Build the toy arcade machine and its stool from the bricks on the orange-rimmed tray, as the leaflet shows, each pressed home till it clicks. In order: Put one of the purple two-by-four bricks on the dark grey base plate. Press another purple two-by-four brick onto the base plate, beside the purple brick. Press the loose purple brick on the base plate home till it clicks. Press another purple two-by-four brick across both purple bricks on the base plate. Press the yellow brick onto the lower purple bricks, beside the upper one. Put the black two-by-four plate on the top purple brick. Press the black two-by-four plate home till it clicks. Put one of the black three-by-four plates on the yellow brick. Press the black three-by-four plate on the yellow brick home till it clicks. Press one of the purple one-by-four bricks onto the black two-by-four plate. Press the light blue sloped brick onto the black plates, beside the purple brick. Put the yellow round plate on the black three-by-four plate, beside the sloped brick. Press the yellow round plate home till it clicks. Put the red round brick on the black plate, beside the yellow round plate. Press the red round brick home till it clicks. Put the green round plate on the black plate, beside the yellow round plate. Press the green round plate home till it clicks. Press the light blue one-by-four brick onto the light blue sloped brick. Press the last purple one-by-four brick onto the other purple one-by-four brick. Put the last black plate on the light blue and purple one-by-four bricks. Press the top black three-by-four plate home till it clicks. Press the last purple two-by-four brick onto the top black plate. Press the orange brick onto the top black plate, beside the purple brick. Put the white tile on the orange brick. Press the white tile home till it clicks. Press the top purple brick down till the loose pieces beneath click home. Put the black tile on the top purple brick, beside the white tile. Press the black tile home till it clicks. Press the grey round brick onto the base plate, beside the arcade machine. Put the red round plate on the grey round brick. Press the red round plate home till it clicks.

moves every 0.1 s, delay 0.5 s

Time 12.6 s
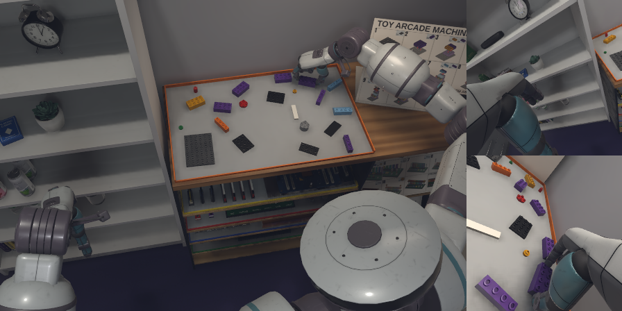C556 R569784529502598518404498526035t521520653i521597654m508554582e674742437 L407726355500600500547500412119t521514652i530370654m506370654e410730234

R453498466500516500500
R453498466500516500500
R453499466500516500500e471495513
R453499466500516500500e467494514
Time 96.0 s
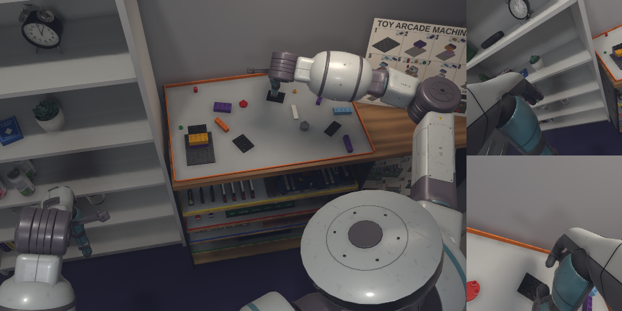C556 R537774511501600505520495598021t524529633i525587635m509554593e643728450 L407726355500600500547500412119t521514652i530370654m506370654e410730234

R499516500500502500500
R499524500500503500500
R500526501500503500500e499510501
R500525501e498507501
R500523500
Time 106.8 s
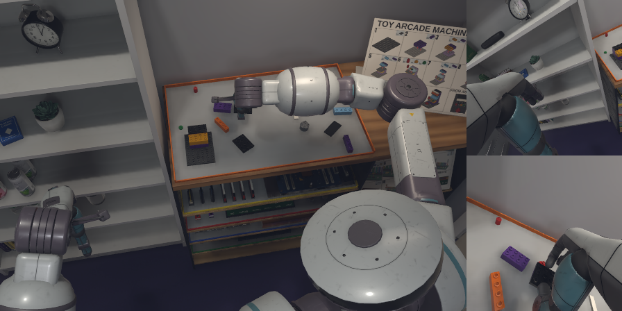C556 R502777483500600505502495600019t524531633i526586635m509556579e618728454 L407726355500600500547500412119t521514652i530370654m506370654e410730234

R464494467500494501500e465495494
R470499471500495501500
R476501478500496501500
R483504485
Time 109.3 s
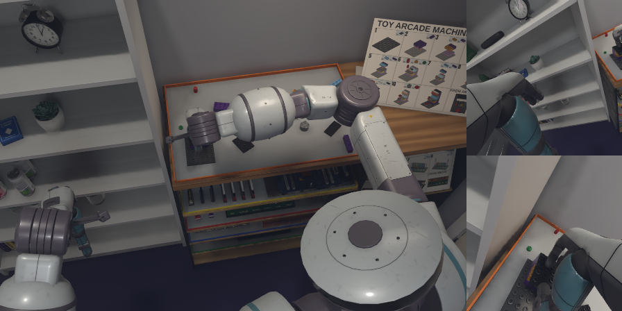C556 R469779455499600505485494599019t524531633i526586635m509556579e587728451 L408726355500600500547500412119t521514652i530370654m506370654e410730234

hold
hold
R501503501
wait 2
R500501501
R500499501
hold
R501499502
hold
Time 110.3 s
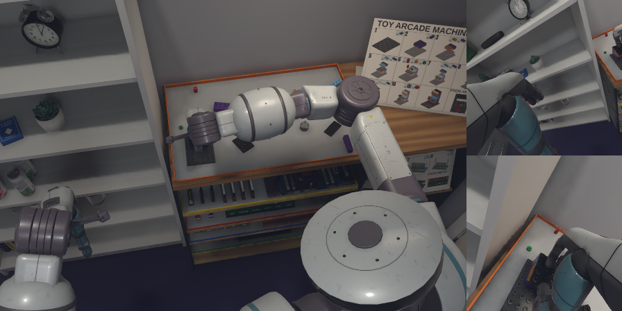C556 R469779455499600505485495599019t524531633i526585635m509556579e587728451 L407726355500600500547500412119t521514652i530370654m506370654e410730234

hold
R500501500
R500502500
R500503500
R500503500
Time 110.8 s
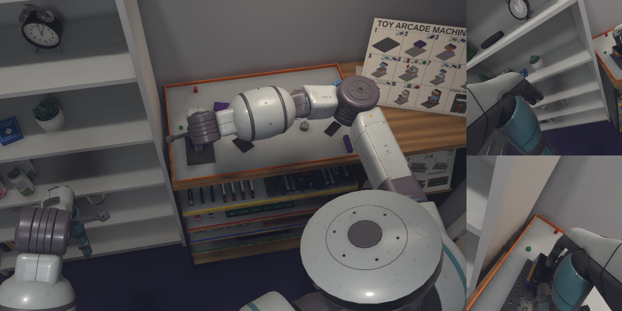C556 R469779456499600505485495599019t524531633i526585635m509556579e587728451 L407726355500600500547500412119t521514652i530370654m506370654e410730234

R500503499
hold
hold
R500503500
R500503501
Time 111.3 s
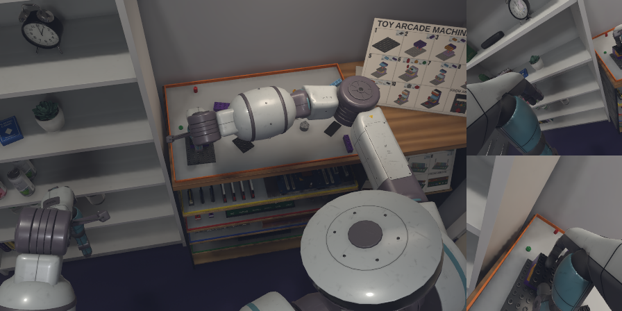C556 R469779456499600505485494599019t524531633i526586635m509556579e587729451 L408726355500600500547500412119t521514652i530370654m506370654e410730234

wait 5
R500502500t501503500i500496499
Rt500501500i500499500
Rt500499500i500501500
hold
Rt500498500i500502500
Rt500498500
Rt500496500i499504500
Rt500496500i499505500
Rt500496500
hold
R500499501t500500501i500501501
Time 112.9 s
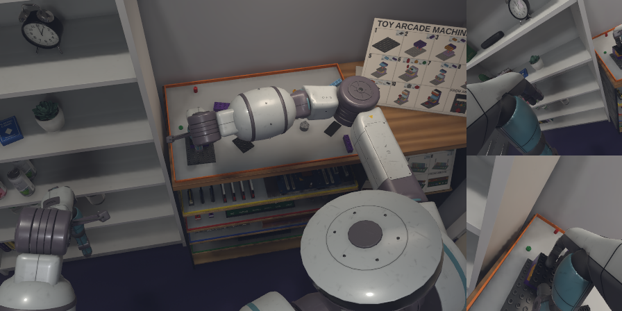C556 R469779456499600505485495599021t524529633i526587635m509556579e587729451 L408726355500600500547500412119t521514652i530370654m506370654e410730234

R500494501t500501500
R500488499499500500500t500501500
R501488495495500499500m500499504e499492499
R503492492492500498500i500499500m500500507
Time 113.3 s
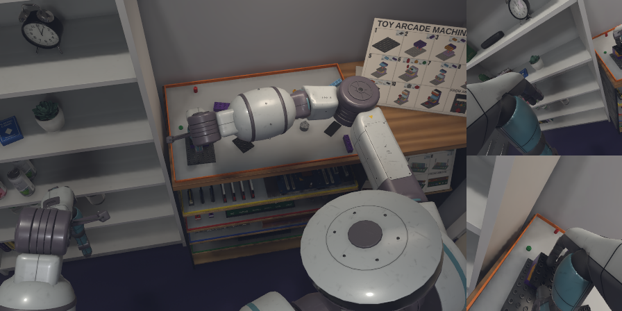C556 R469780456499600505485495599028t524525632i525591634m509556579e587729451 L407726355500600500547500412119t521514652i530370654m506370654e410730234

R504497491491500498500m500500507
R504499492492500498500m500500508
R503500494493500499500m500500507
R502500495495500499500m500499506
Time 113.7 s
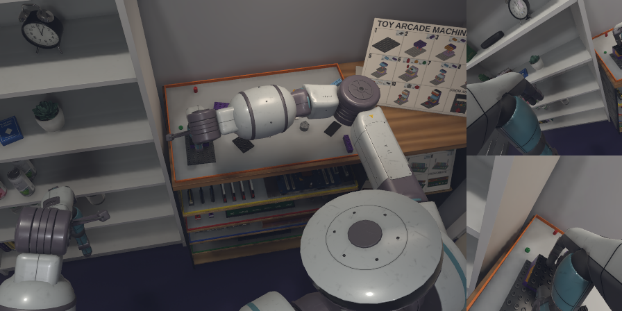C556 R469776455499600503485497599027t524526633i525591635m509555579e587727451 L407726355500600500547500412119t521514652i530370654m506370654e410730234

R502502496496500499500
R501503497
R500505499
R500507500
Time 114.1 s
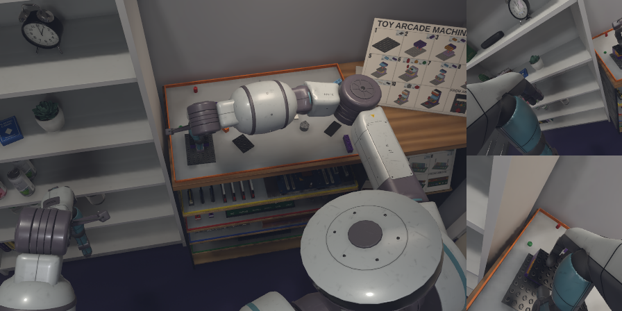C556 R471775451501600492485508599026t524526633i525590635m509555589e588728451 L407726355500600500547500412119t521514652i530370654m506370654e410730234

R500508500
R500508500
R500511500i500501501
R500513500
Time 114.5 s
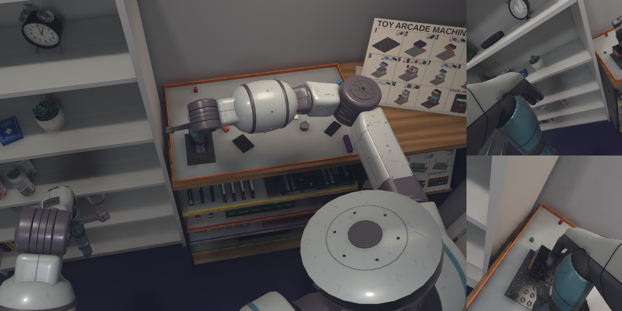C556 R471776450502599488485512598026t524526633i525590635m509554593e588729451 L407726355500600500547500412119t521514652i530370654m506370654e410730234

R500515499
R500517499i499502503
R500519499i499503504e499505500
R500521499i499503505
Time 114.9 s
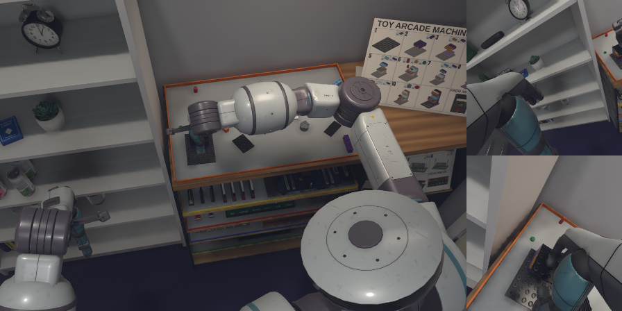C556 R471778450501599489485511598025t524526633i525589633m509554593e588730452 L408725355500600500547500412119t521514652i530370654m506370654e410730234

R500520498i498504506
R500519498
R500513498i498505507
R500507498495499497500i498506507
